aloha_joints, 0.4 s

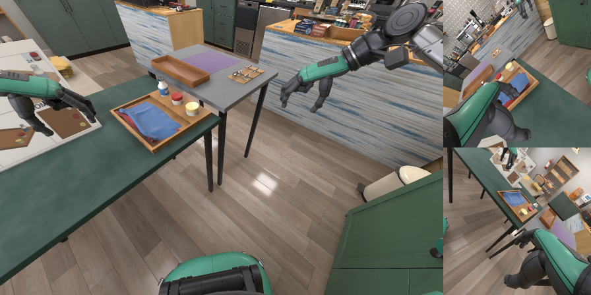R joints 76 75 -49 100 109 -77 -37, 508 -307 167, 0 1 -100, 50 87 1, 67, tips 15 5 124, 24 88 126, 6 88 125, -10 40 66, -21 39 59. L joints 67 74 -40 100 106 -78 -37, 507 313 160, 0 0 -100, -50 86 0, 74, tips 15 -2 124, 24 -91 126, 6 -91 125, -10 -41 66, -21 -39 59. Torso joints 182. Base. Camera 171 -13 420, 62 -12 -77, -15 -99 3
[1.178, 1.286, -0.695, 1.743, 1.851, -1.369, -0.652, 0.77, 0.015, -0.002, 0.124, 0.024, -0.091, 0.126, 0.006, -0.091, 0.125, -0.010, -0.041, 0.066, -0.021, -0.039, 0.059, 1.326, 1.301, -0.853, 1.738, 1.895, -1.345, -0.654, 0.70, 0.015, 0.005, 0.124, 0.024, 0.088, 0.126, 0.006, 0.088, 0.125, -0.010, 0.040, 0.066, -0.021, 0.039, 0.059, 0.182, 0.000, 0.000, 0.000]

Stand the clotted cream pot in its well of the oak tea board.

done
